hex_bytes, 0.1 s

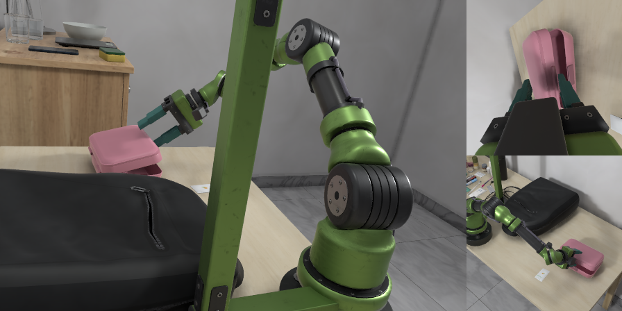R -160 316 933, -76 63 -16, 57 76 30, 55. Camera 423, 5 35 94, 99 -15 0

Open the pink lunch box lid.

8047707DC72E8267CA6A3
